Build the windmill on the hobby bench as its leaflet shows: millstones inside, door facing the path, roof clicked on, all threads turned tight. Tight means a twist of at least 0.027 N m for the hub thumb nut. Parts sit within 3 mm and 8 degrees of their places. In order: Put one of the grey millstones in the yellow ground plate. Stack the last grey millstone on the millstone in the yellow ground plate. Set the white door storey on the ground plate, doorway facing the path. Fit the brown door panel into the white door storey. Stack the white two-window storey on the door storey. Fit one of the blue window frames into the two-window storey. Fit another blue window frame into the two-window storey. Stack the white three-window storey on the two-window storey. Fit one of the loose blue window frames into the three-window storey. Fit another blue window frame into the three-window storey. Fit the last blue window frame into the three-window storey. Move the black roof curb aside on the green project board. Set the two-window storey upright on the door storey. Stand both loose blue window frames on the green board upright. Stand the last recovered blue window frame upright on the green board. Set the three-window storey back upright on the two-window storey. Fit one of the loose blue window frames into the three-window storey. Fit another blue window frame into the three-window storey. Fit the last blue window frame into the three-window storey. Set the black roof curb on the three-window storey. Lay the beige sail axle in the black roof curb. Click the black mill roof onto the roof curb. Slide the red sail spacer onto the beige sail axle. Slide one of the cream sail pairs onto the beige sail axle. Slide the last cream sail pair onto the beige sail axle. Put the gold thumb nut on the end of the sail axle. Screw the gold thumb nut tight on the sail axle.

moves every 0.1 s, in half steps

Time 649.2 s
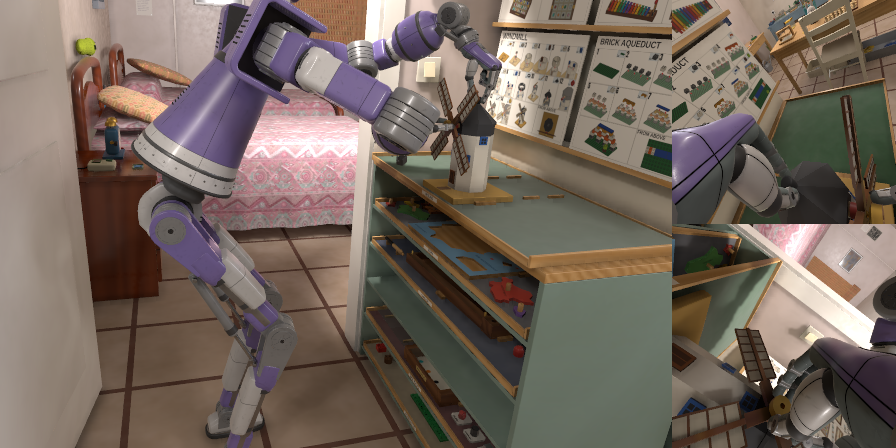C520 R576559603596500528472501596021t515527625i524562626m506563626r490541566e535540494 L597541609500600500417500556004t515469624i516443626m507455562r490457556e521526657

R502500500529500509500t501512497i500498498m500499498r500500499e488526498
R502500500571500522500t502517496i499497498m500498498r500500497
R500502500600500531500i499495498m500495498e465590516
R498500500610500532500t502513496r500500497
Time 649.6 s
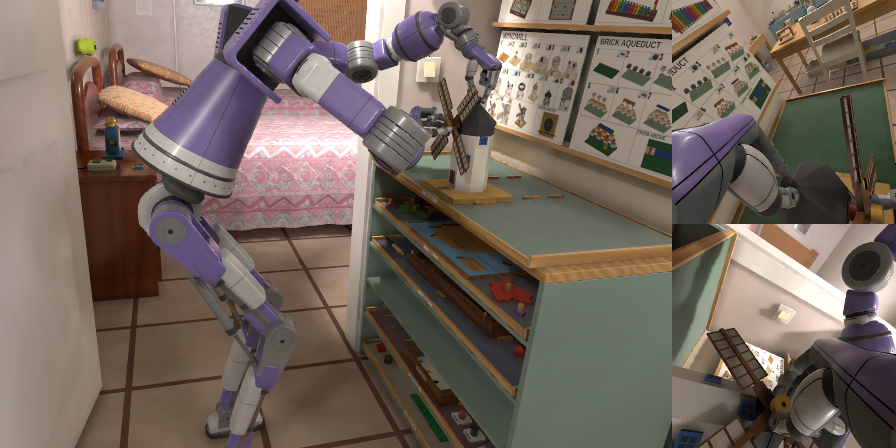C520 R576559603596501528475459588018t515531624i524563625m506565625r490541563e530551495 L597541609500600500417500556004t515469624i516443626m507455562r490457556e521526657

R498498502612500533500t502511497i499493498m500493498r500500497e477586555
R500500500612500533500
R500500500614502533500r500500497e478580582
R498500500614502533500
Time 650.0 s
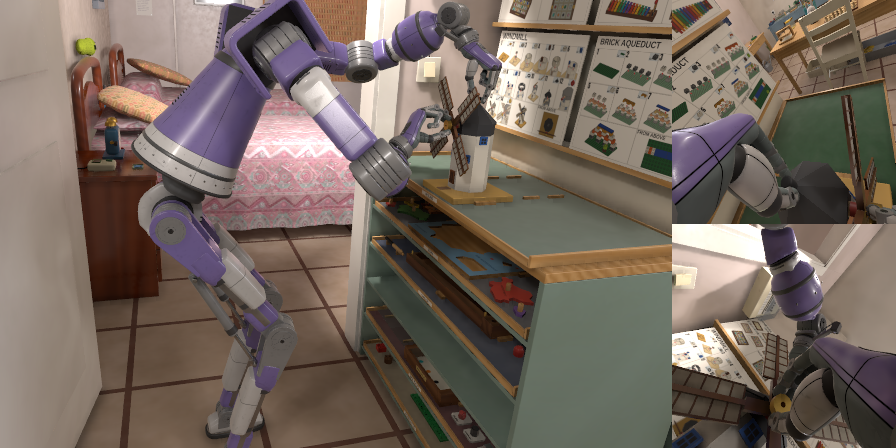C520 R576559603596501529492405530018t516530624i524562625m507564625r490541560e526568507 L597541609500600500417500556004t515469624i516443626m507455562r490457556e521526657

R498500500614502533500t501512497i499494499m499495498r500501497
R500500500614502535500e466562598
R500500500612502535500
R500500500612502535500i499494498r500501498e462542593
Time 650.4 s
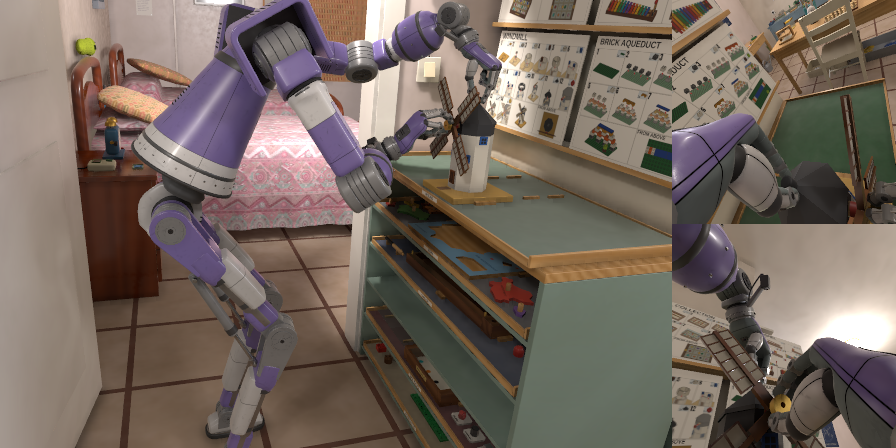C520 R576559603596500529515414451018t515530625i524562626m506564625r490542557e519581527 L597541609500600500417500556004t515469624i516443626m507455562r490457556e521526657

R500502498612502535500
R500502498612502535500e458526584
R500502498612502535500
R500502500610502534500e458514570
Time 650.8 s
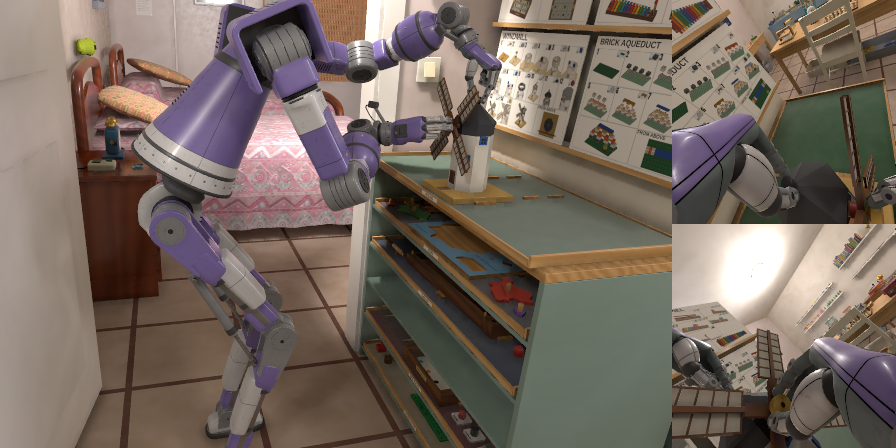C520 R576559603596499529528482406018t516530625i524562625m506564625r490542556e510587544 L597541609500600500417500556004t515469624i516443626m507455562r490457556e521526657

R500502500610502534500
R500502498610500536500e465506553
R500502498610500534500e489500531
R502502500610500534500e513494510
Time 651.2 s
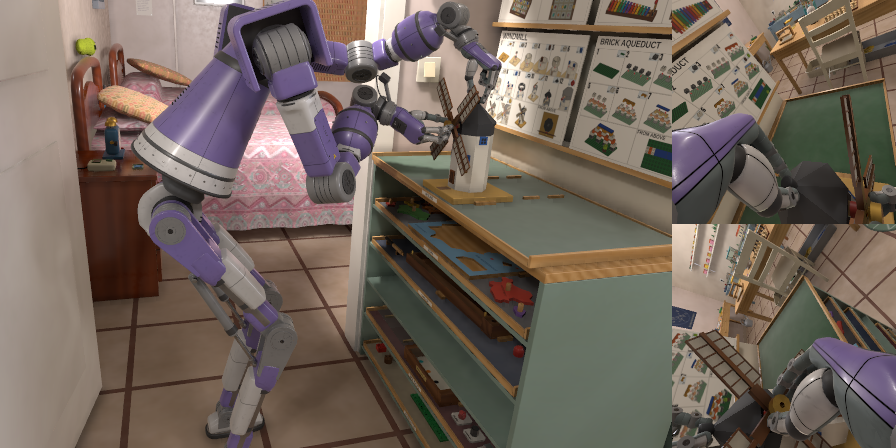C520 R576559603596500529523561424018t516530625i524562625m506563625r490542556e504588555 L597541609500600500417500556004t515469624i516443626m507455562r490457556e521526657

R502502500583500526500t499513496r499501500e516494499
R500502500538500512500
hold
hold
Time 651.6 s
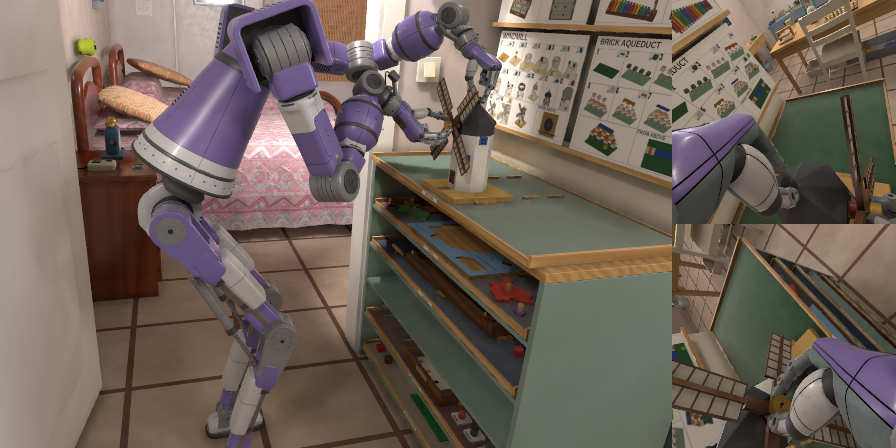C520 R576559603596499528514587453018t515529625i524561625m506563625r489543556e506587555 L597541609500600500417500556004t515469624i516443626m507455562r490457556e521526657

Ri499496499m500497499
Rt500506499i499498500m500498500
R500502500490500498500t500499500i500501500m500501500
R498502500452500486500
R496500499408498471500t500499500i500502500m500502500
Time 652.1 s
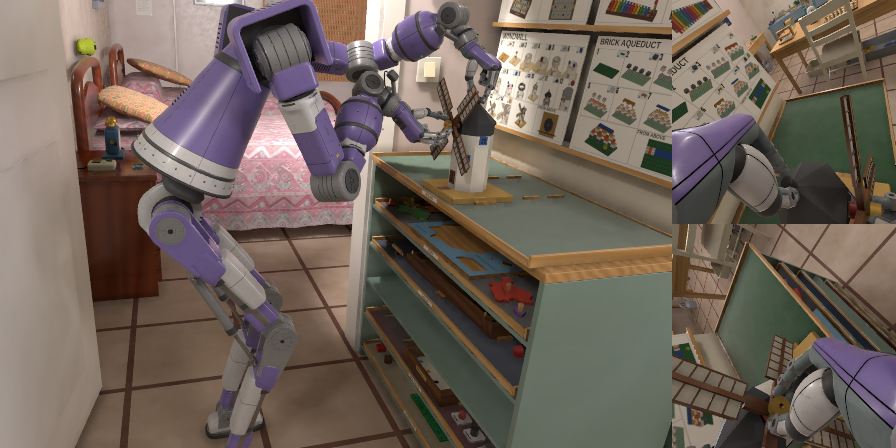C520 R576559603596500528517580443021t516527625i524562625m506563625r489543556e507587554 L597541609500600500417500556004t515469624i516443626m507455562r490457556e521526657

R494498499387498463500t500499500i500502500m500503500e523494469
R494498499385500463500t500498500i500504500m500504500e509500469
R496500501380500464500t499496499i500506500m500505500r500498504
R500498500383500462500r500499505e519494446
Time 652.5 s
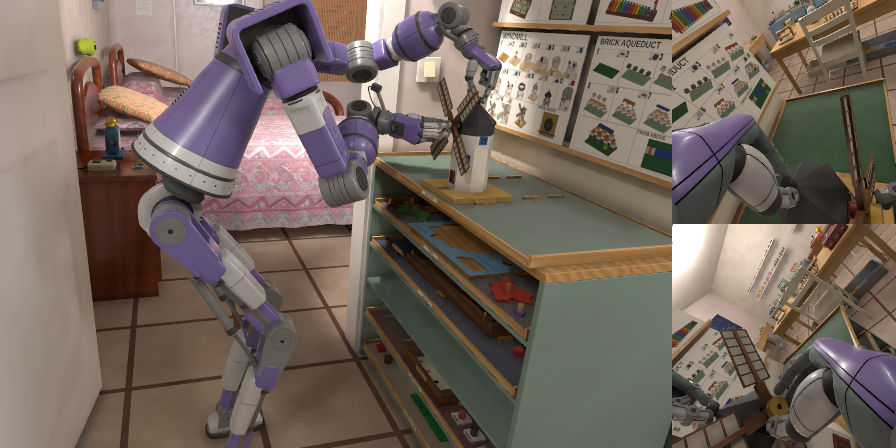C520 R574559602596500529529506404027t516525625i524567625m506568625r489543556e512586546 L597541609500600500417500556004t515469624i516443626m507455562r490457556e521526657

R502498498385500463500t499498499r501499505e504500438
R500500500384500465500r501499505
R498500502384500465500t500501500r500499505
R500500502387500463500r500499504
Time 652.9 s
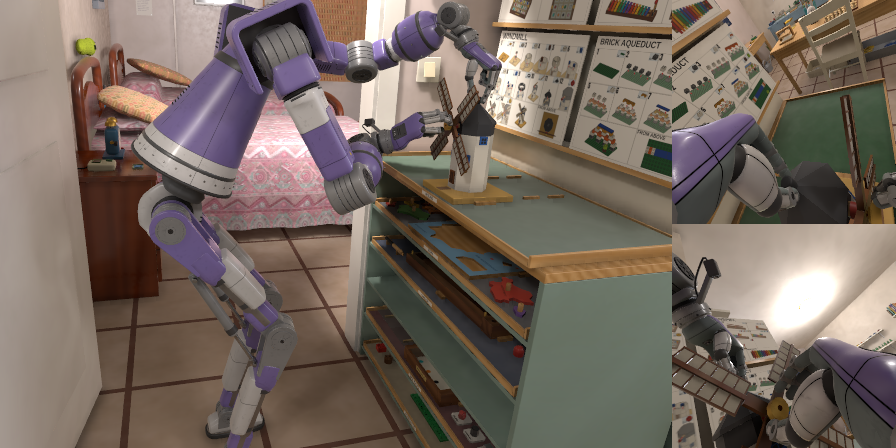C520 R574559602596500528522435427032t515523624i524570626m506570625r490541562e515584532 L597541609500600500417500556004t515469624i516443626m507455562r490457556e521526657

R502502500385498463500e541454401
R500502500384498465500
R500500500384500465500e539432399
R500498500384500465500
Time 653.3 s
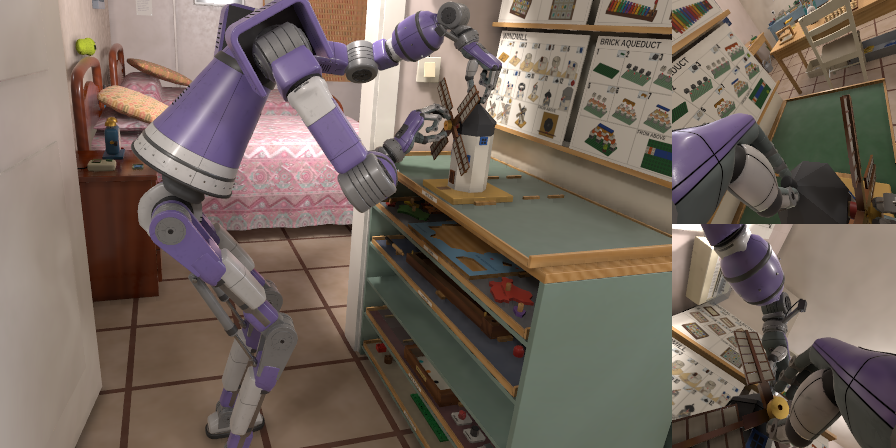C520 R574559603596500528497401511031t515524624i524570626m506570625r490541565e522573512 L597541609500600500417500556004t515469624i516443626m507455562r490457556e521526657

R502498500384498465500r500500501
R502500500386498467500e525414423
R502500502390498468500e532406440
R504498503396498469500
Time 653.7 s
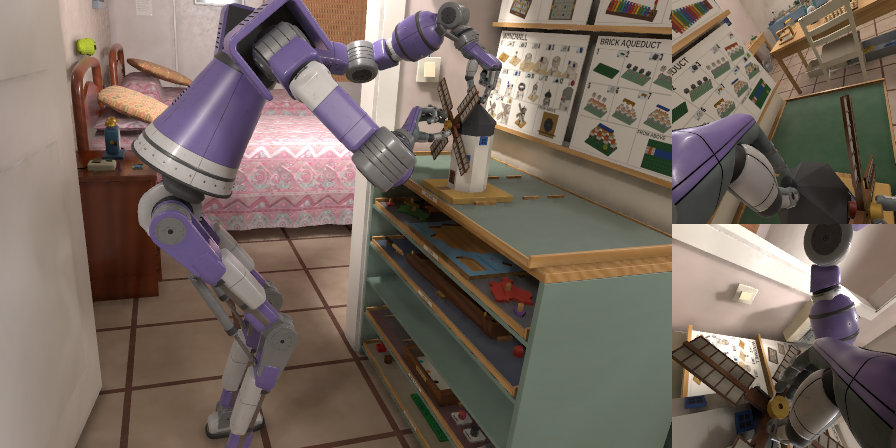C520 R575559603596499527477444579031t515524624i524570626m506570625r490541566e528556496 L597541609500600500417500556004t515469624i516443626m507455562r490457556e521526657

R504498503415498474500
R500498502444498485500
R502498502459498489500
R504498501463500490500
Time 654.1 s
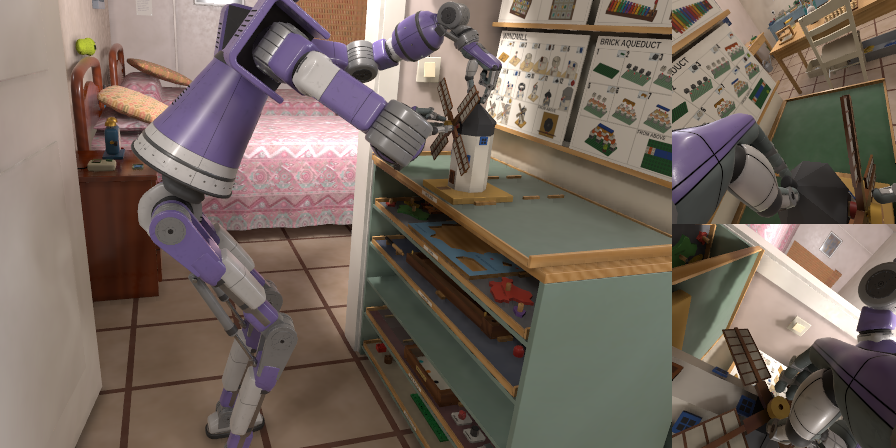C520 R575559603596499529472490595031t515524624i524570626m506570625r490541566e532544493 L597541609500600500417500556004t515469624i516443626m507455562r490457556e521526657

R504500503465500490500e527452509
R501500504465500490500e541424521
R504500503471500491500e541416523
R504500499483500495500
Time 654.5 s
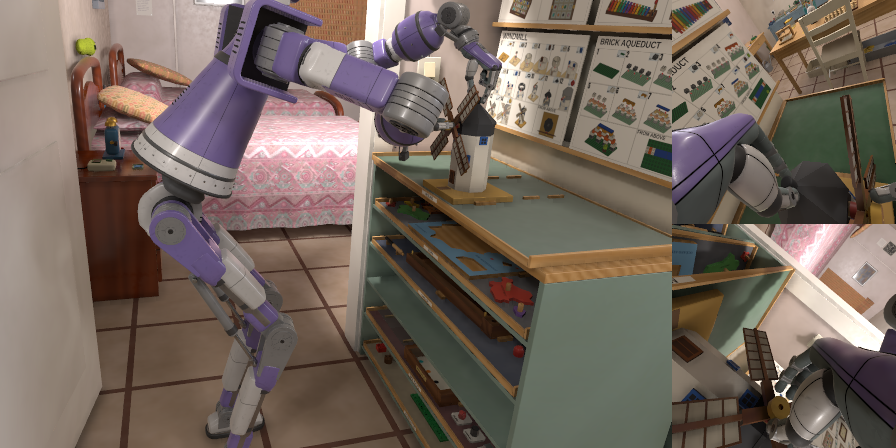C520 R576559603596499529472515595031t515524624i524570626m506570625r490541566e539531496 L597541609500600500417500556004t515469624i516443626m507455562r490457556e521526657

R502500498
hold
hold
hold
R498502500t500502500i500497500m500498500
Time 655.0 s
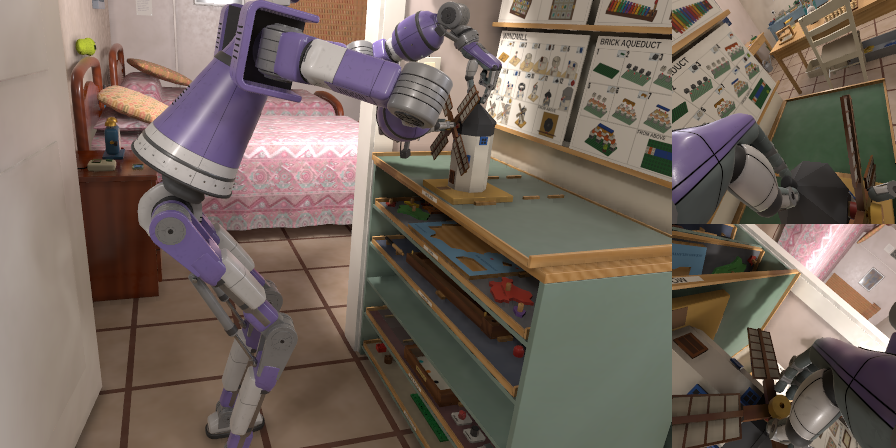C520 R576559603596500529472518594031t515524624i524570626m506570625r490541566e540529496 L597541609500600500417500556004t515469624i516443626m507455562r490457556e521526657

R498502498t500504500i500494500m500496500e502492502
R498502498502500502500t500504500m500496500
Rt500504500i500494500m500496500
Rt500504500i500494500m500496500
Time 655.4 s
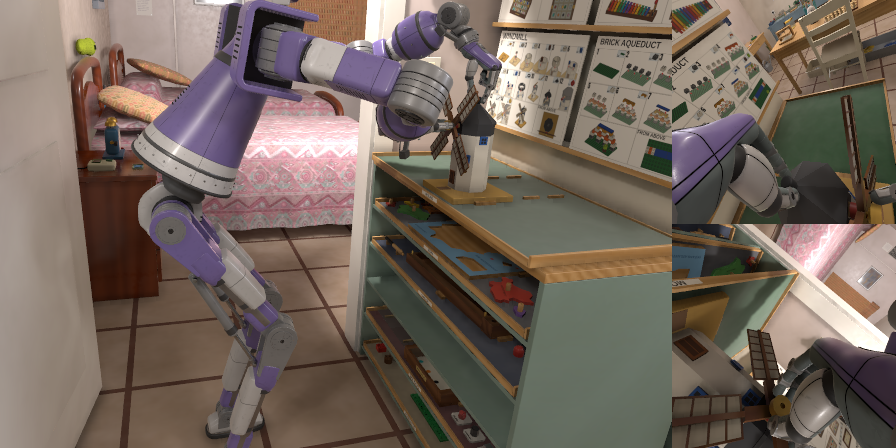C520 R576559603596500529472517594021t515528624i524563626m506565625r490541566e540528496 L597541609500600500417500556004t515469624i516443626m507455562r490457556e521526657

R502500500506500501500t500499500i500494500m500496500
R502500500542502513500i500499499m500495500
R502500500585502526500t500502500i499497499m501500500
R500502498608500532500t501509498i499497499m500499499r500500499e471600505
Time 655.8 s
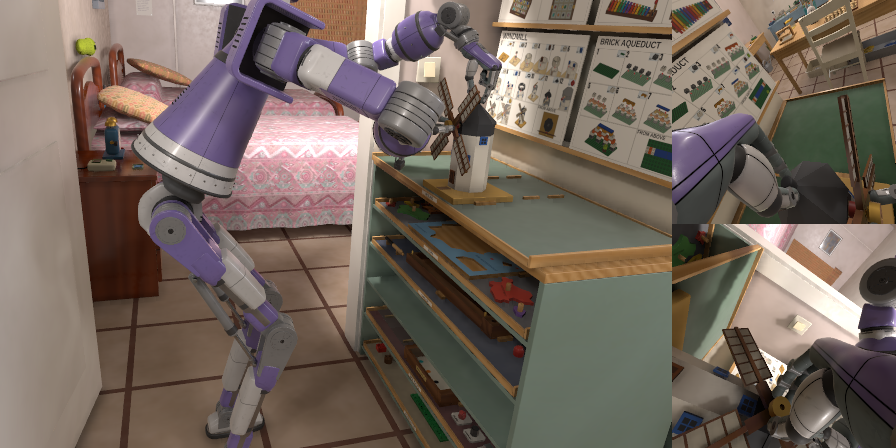C520 R576559603596501528473475593020t515527625i524561626m506563626r490541566e537537495 L597541609500600500417500556004t515469624i516443626m507455562r490457556e521526657

R500500498614500533500t501512497i499493498m500497498r500500497
R500498500616500533500t501512497i499492498m500494498e486590550
R500500500618500534500m500494498r500500497
R500500500618500534500r500500497e483588578
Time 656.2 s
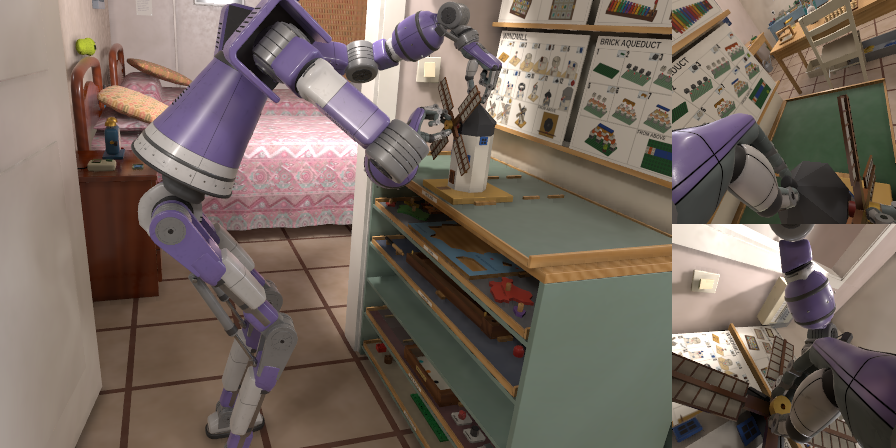C520 R576559603596501529488410542017t515529624i525560626m507563625r490541563e533556504 L597541609500600500417500556004t515469624i516443626m507455562r490457556e521526657

R500500500616502535500
R500500500616502535500r500500497e473578591
R500502498618502536500
R500502500618502536500r500501497
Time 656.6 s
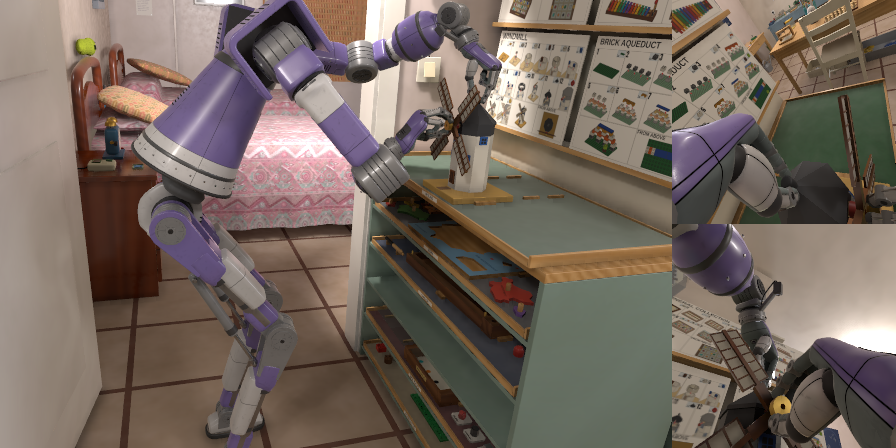C520 R576559603596500529512408462017t515529624i525560626m506563625r490541560e528572521 L597541609500600500417500556004t515469624i516443626m507455562r490457556e521526657

R500502500617502538500e422578594
R500502500615502537500e410572592
R500504498617502538500r500501498
R500504498615502537500e446528580
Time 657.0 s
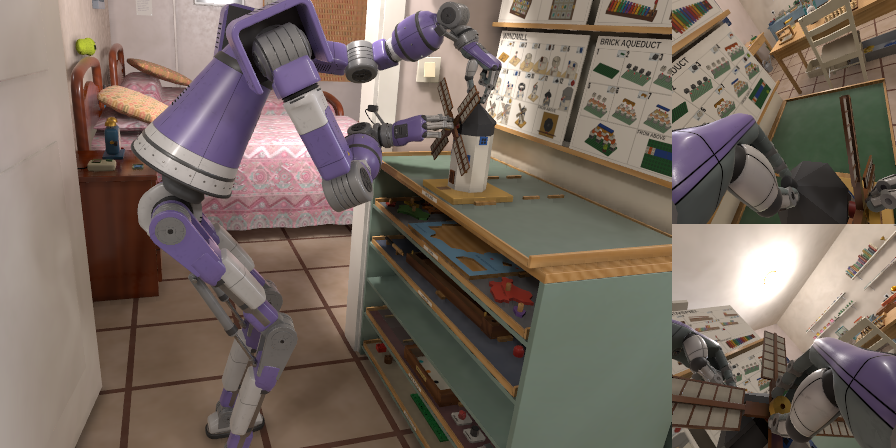C520 R576559603596500529528472408017t515529624i525560626m506563625r490542557e513585540 L597541609500600500417500556004t515469624i516443626m507455562r490457556e521526657

R500504500613502537500
R500502500615500537500e454512567
R500504500616500535500e467504551
R500504500616502535500e493496529
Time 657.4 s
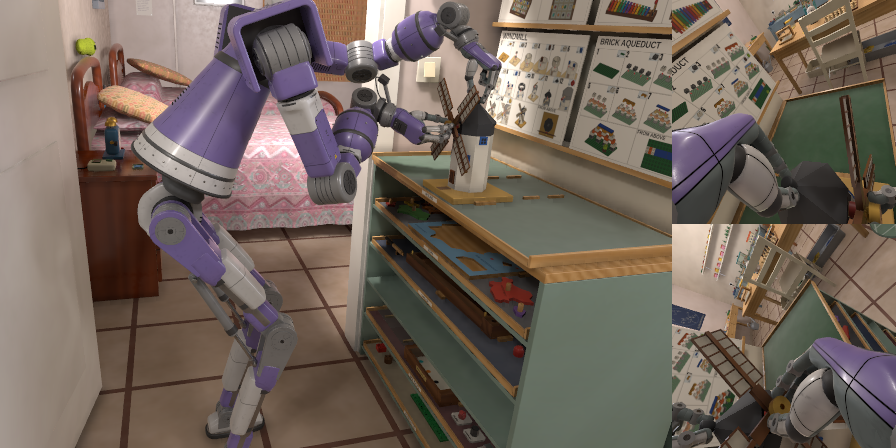C520 R576559603596499529524556421017t516529624i525560626m506562625r490542556e504588553 L597541609500600500417500556004t515469624i516443626m507455562r490457556e521526657

R500502500608500534500e513492510
R500500500573500524500e514494498
R500500500531500511500
hold
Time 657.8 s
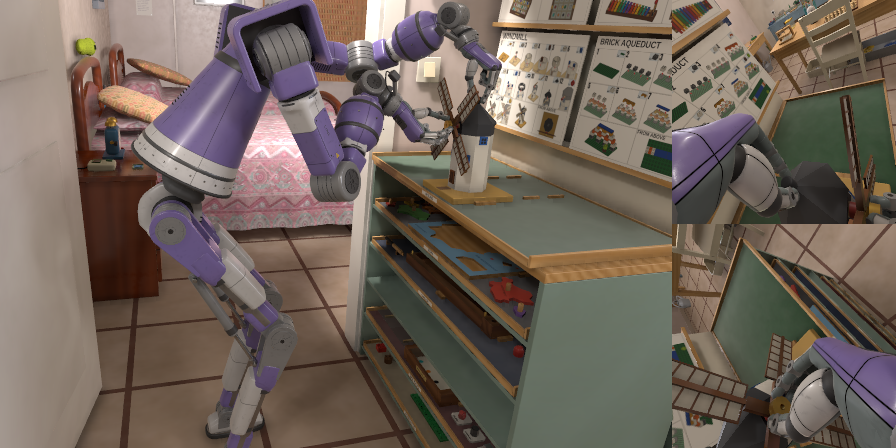C520 R576559602596500528514587453017t515529624i524559626m506562625r490542556e506587554 L597541609500600500417500556004t515469624i516443626m507455562r490457556e521526657

hold
Rt500506499i499496499m500498499
R500502502492500497500t500501500i500499500m500499500
R498500502454500486500t500499500i500501500m500501500
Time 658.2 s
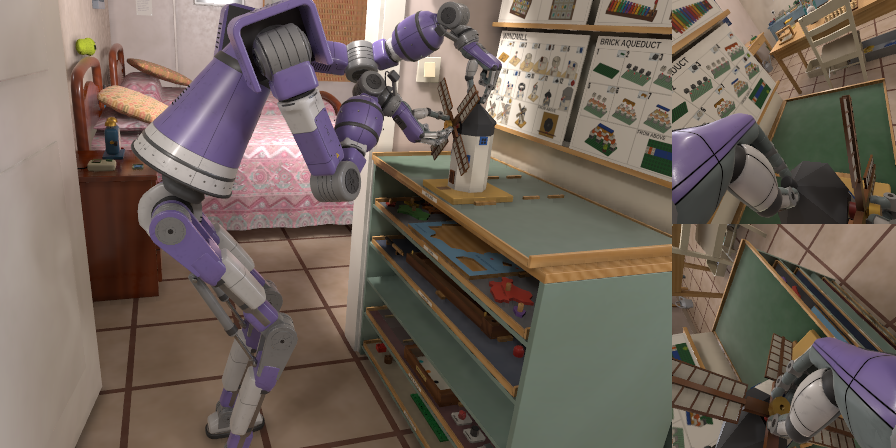C520 R576559603596500528515584448019t516527625i525560626m506562625r490542556e506587554 L597541609500600500417500556004t515469624i516443626m507455562r490457556e521526657

R496498501409500473500t500499500i500502500m500502500
R496498501388500465500t500498500i500502500m500503500e522494477
R496498499382500464500t500498500i500502500m500503500e509502471
R496500499386500465500t499494499i500509499m500505500r500499503e498506463
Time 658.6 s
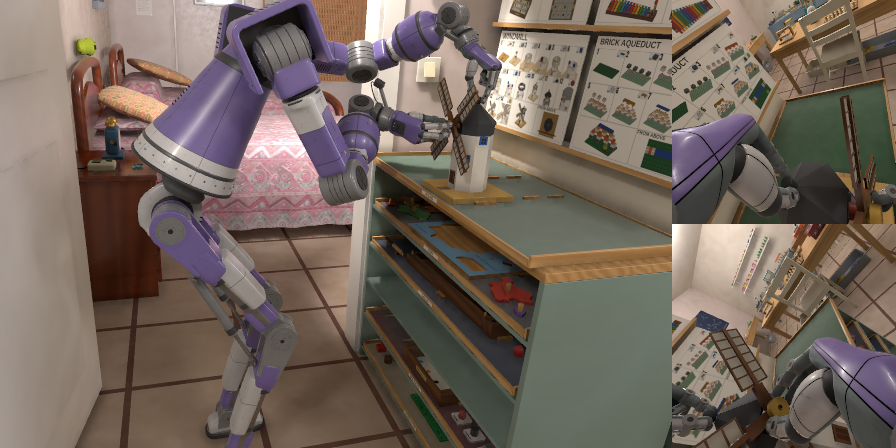C520 R575559603596500528527517405024t516525625i525563626m506566625r490542556e511586549 L597541609500600500417500556004t515469624i516443626m507455562r490457556e521526657

R498498500382500464500t499496500i500510499r500499505
R500500502386500465500t499499500i499507499m500503500r500499505e519494436
R500500500382500464500i499502500r500499506e521490424
R500500500384500465500t500502500i499499500m500501500r500499505
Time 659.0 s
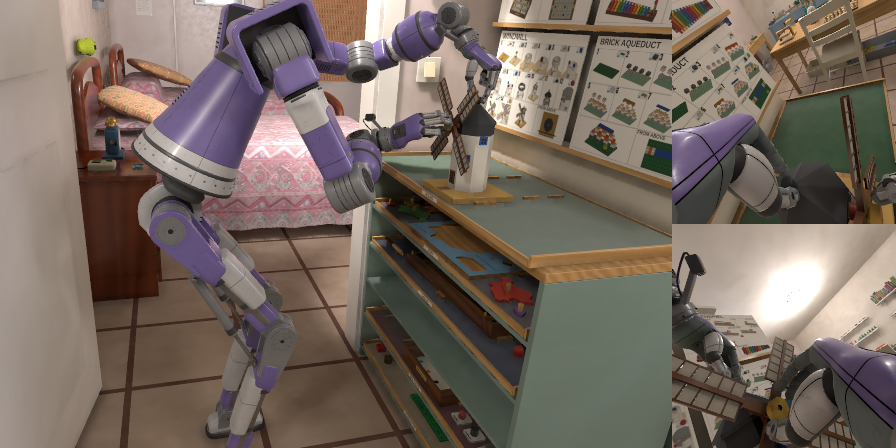C520 R575559602596500527521436426032t515523625i524571625m506569625r490541563e514585537 L597541609500600500417500556004t515469624i516443626m507455562r490457556e521526657

R500500500386498465500
R502500502384498465500e541454399
R502500500384498465500
R502500500386500465500e539432401
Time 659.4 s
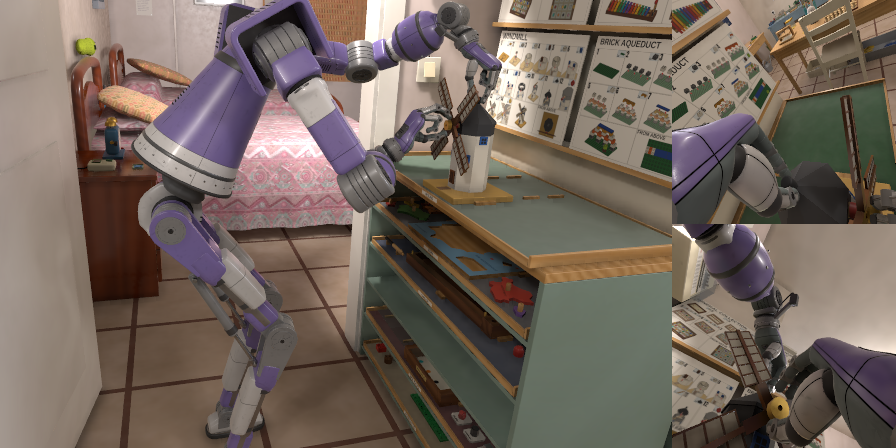C520 R575559603596500527499400501032t515524625i524570625m506570625r490540566e521577517 L597541609500600500417500556004t515469624i516443626m507455562r490457556e521526657

R500500500384500467500
R500498500386498467500e529420413
R500500500384498467500
R502500502390498468500e532408440
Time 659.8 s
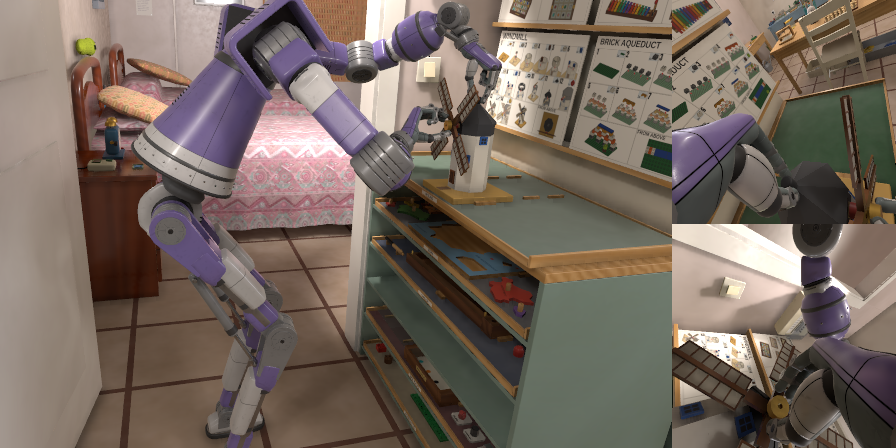C520 R575559603596499527479436574032t515524625i524570625m506570625r490540566e526561499 L597541609500600500417500556004t515469624i516443626m507455562r490457556e521526657

R504498503393498470500
R504496503415498476500
R502498502442498484500
R504500503459500489500
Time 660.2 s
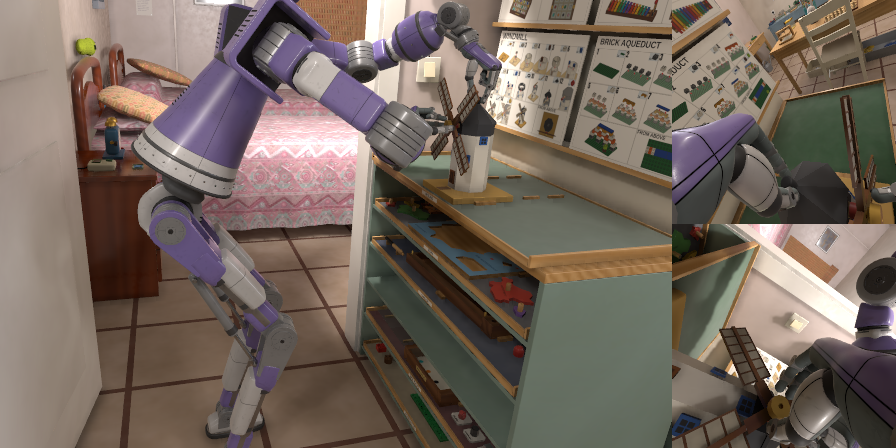C520 R576559603596499527473487595032t515524625i524570625m506570625r490540566e532546493 L597541609500600500417500556004t515469624i516443626m507455562r490457556e521526657

R504500503463500490500
R504498503463500490500e529446511
R502498502463498490500e539418519
R504498501471500493500e539416523
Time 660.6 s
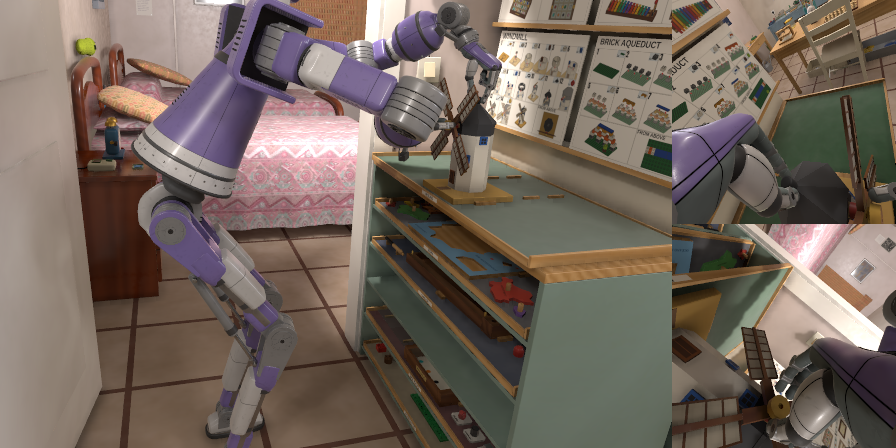C520 R576559603596499528472514595032t515524625i524570625m506570625r490540566e538535495 L597541609500600500417500556004t515469624i516443626m507455562r490457556e521526657

hold
R502502500496500499500
hold
hold
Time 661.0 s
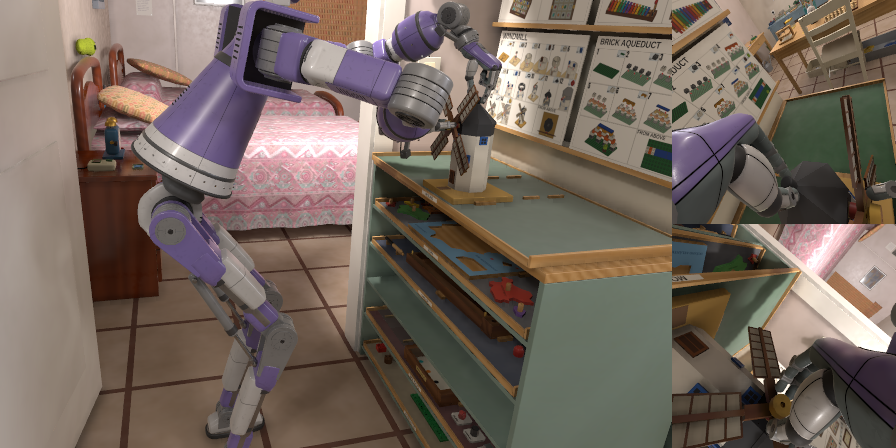C520 R577559603596499528473518595032t515524625i524570625m506570625r490540566e541529497 L597541609500600500417500556004t515469624i516443626m507455562r490457556e521526657

R498500500500500502500t500505500i500496500m500495500e502492502
R496502497e504486503
Rt500505500i500496500m500495500e502492502
Rt500505500i500496500m500495500
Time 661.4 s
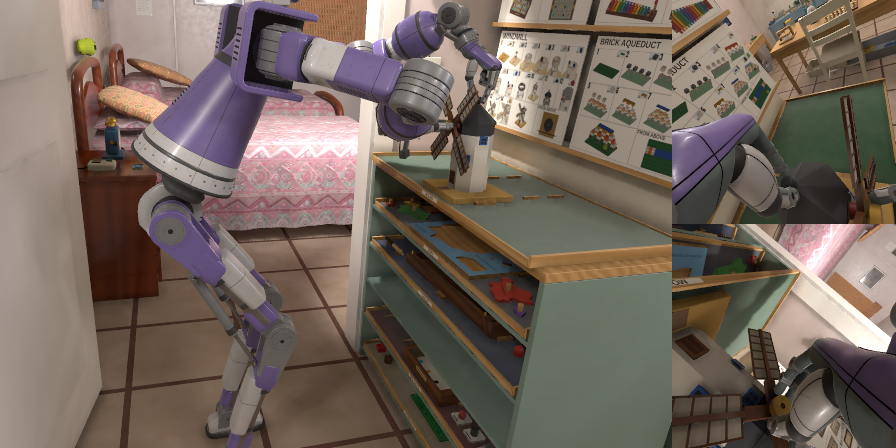C520 R576559603596500528473517595023t515528625i524566625m506565625r490540566e541528497 L597541609500600500417500556004t515469624i516443626m507455562r490457556e521526657

Rt500500499i500496500m500495500
R500500500508502503500i500495500m500499500
R500500500546502514500i500495500
R500500500589502527500i500495500
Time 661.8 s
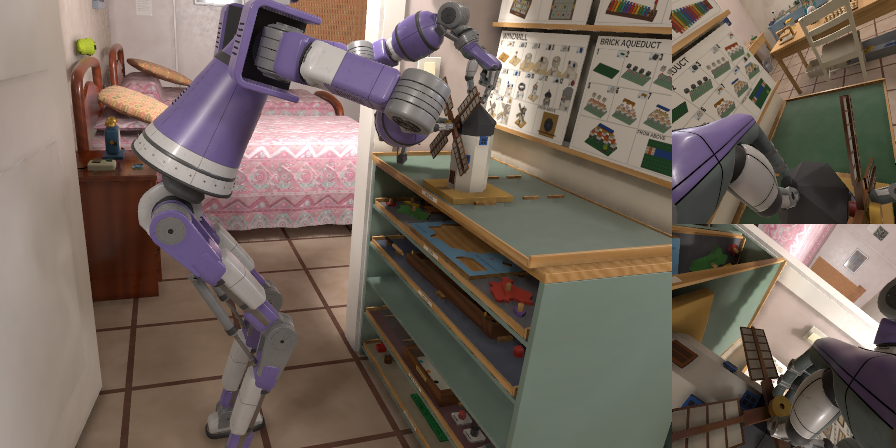C520 R576559603596501527473495596021t515527624i524561626m507564626r490540566e540532496 L597541609500600500417500556004t515469624i516443626m507455562r490457556e521526657

R500502498610500532500t500502500i500500499m500497499e469602505
R500500500618500534500t501507499i499499499m500495498r500500499
R500500500618500532500t501511498i499496498m499493498r500500497e484592550
R500500500616500531500
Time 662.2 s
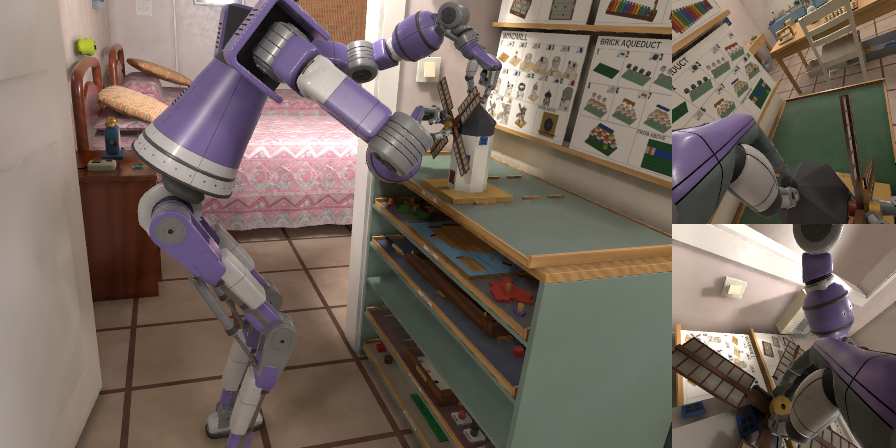C520 R576559603596501527484421559018t515529624i524561625m506563626r490540564e534552501 L597541609500600500417500556004t515469624i516443626m507455562r490457556e521526657

R500500500616500531500i499494499m499493498r500500497e483586578
R500500500618502534500r500500497
R500500500618502534500e472578593
R500502500618502536500r500500497
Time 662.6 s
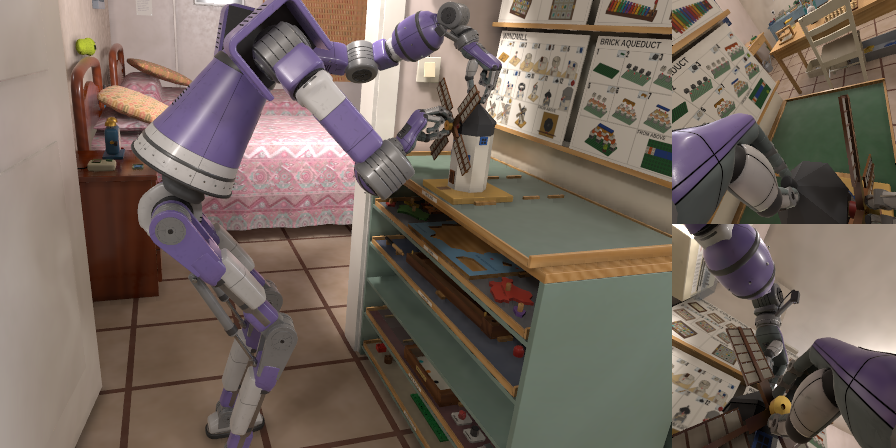C520 R576559603596500528507402479018t515529624i524560625m506563626r490540560e530569518 L597541609500600500417500556004t515469624i516443626m507455562r490457556e521526657

R500502500616502535500e446572592
R500502500616502535500t500510497r500501497e420578594
R500502500618504536500
R500504498616504535500
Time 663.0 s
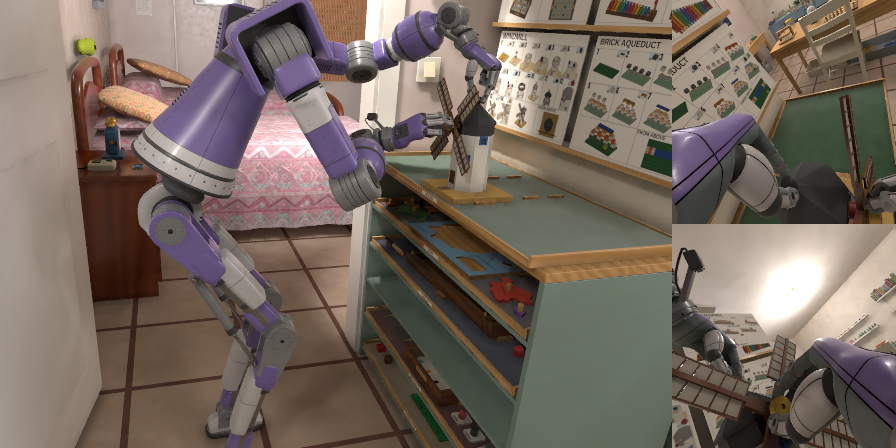C520 R576559603596500528525454415018t515529624i524561626m506563626r490541557e517583537 L597541609500600500417500556004t515469624i516443626m507455562r490457556e521526657

R500504500616502535500t499509498r500501498
R500504500618502536500
R500502500618502536500e450512567
R500502500614500535500e472502548
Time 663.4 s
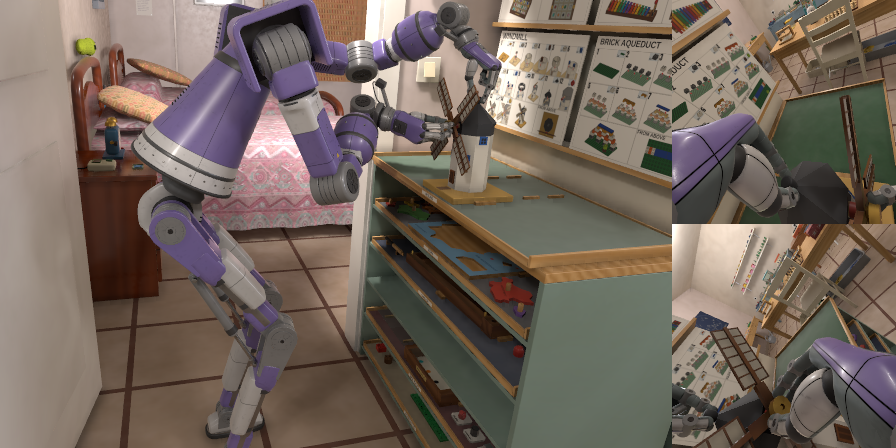C520 R576559603596500527525538411018t515529624i524560626m506562626r490542556e506588552 L597541609500600500417500556004t515469624i516443626m507455562r490457556e521526657

R502504500614500535500e500496524
R500502500610502532500e513494508
R500502502567502521500
R500500502525500508500e504498499
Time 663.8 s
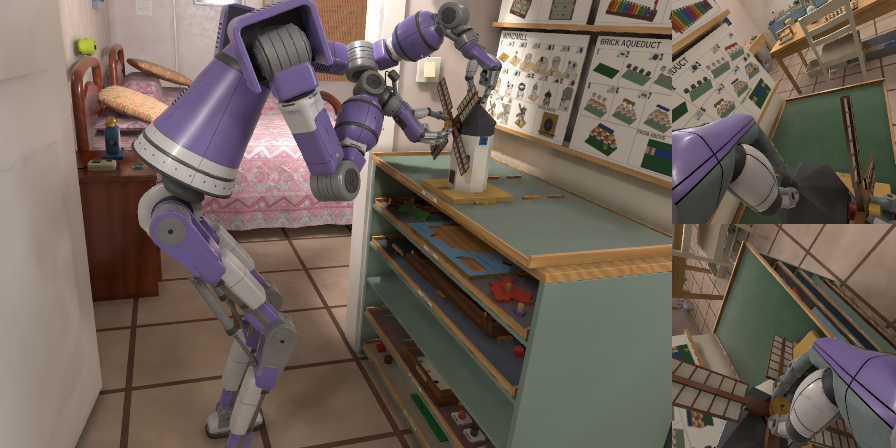C520 R576559603596500527513587452018t515528624i523560625m506562626r490542556e506587555 L597541609500600500417500556004t515469624i516443626m507455562r490457556e521526657

hold
Rt499511497i499497498r500501500
Rt499508498i500497499m500496498
Rt500503500i500499500m500499500
R500500500492500499500t500499500i500500501m500501500r500499500
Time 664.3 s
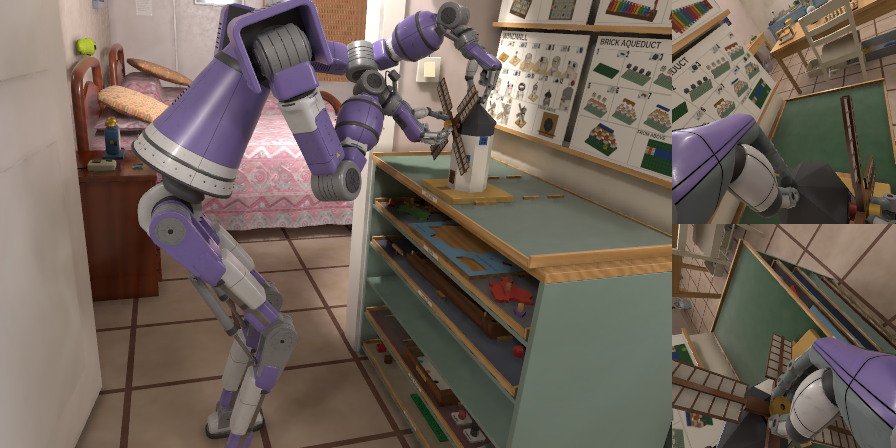C520 R576559603596500527513587452018t515528624i524561625m506563626r490543556e506587555 L597541609500600500417500556004t515469624i516443626m507455562r490457556e521526657

R498500502456500487500t500498500i500501500m500501500
R498498502417500474500t500498500i500502500m500502500e529490483
R496498499396502469500t500497500i500502500m500502500e513498482
R494498499392502468500t500495500i499507500m500507500r500500502e506502477
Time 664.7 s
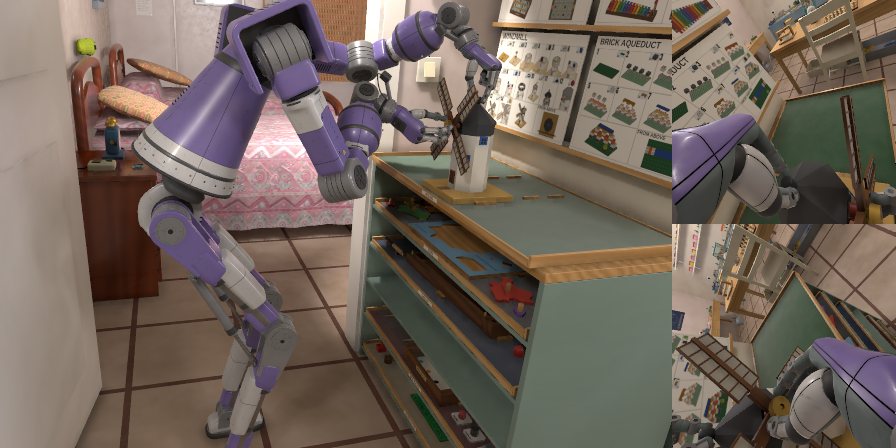C520 R576559603596500527523550417023t515526624i524563626m506565626r490542556e510586552 L597541609500600500417500556004t515469624i516443626m507455562r490457556e521526657

R496500499391500470500t500497500i500507499m500506499r500499505e500504465
R500500500391500470500t500499500m500504499r500498506
R500502500390500468500t500501500r500498506
R500500500392498468500m501500500r500499505e549478427
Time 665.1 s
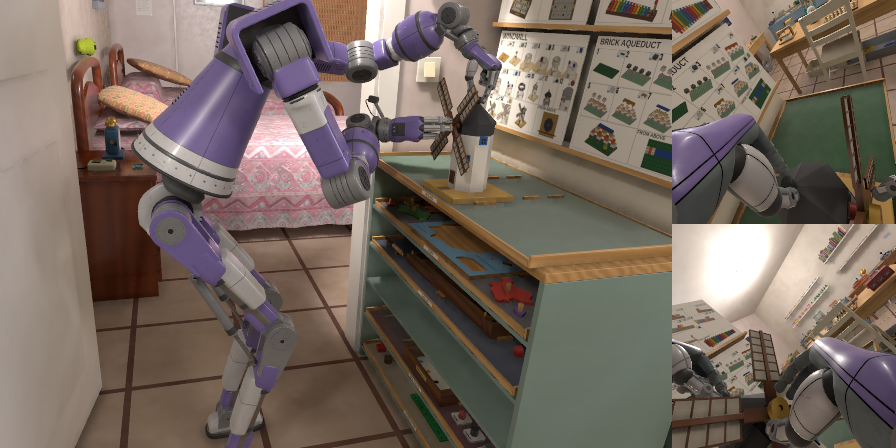C520 R575559603596500526525471408032t515523624i524570625m506570625r490540562e513585543 L597541609500600500417500556004t515469624i516443626m507455562r490457556e521526657

R500500500392498468500r500500504
R502500500392500468500e548462417
R502500500392500468500
R502500500392500468500e541448410
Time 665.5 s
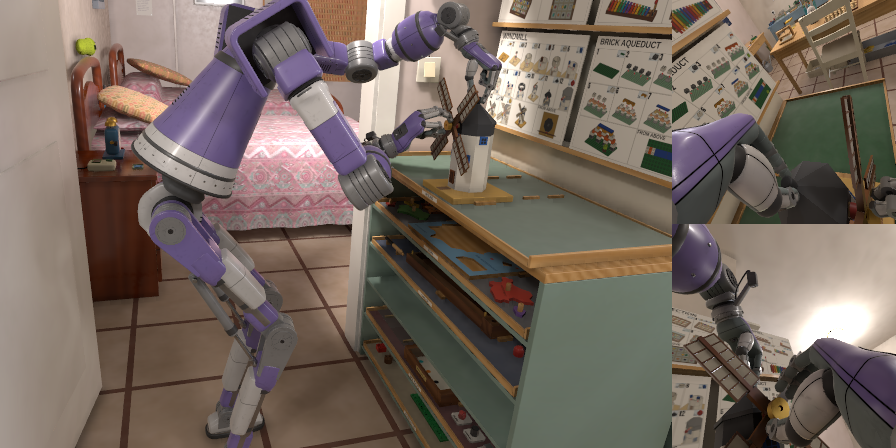C520 R575558603596500526511410458032t515524624i524570625m507570625r490540566e522578526 L597541609500600500417500556004t515469624i516443626m507455562r490457556e521526657

R500500500393498470500
R500500500391498470500e531432410
R500500500391498470500
R502500500391498470500e525420421
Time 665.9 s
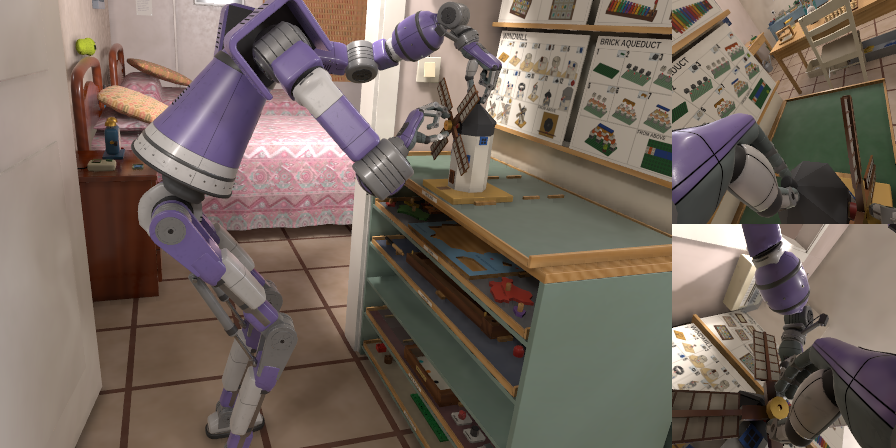C520 R575559603597500526490407535032t515524624i524570625m507570625r490540566e528565508 L597541609500600500417500556004t515469624i516443626m507455562r490457556e521526657

R502500502393498470500
R506498503389498470500e522414443
R508498503391498470500
R507496505399498471500
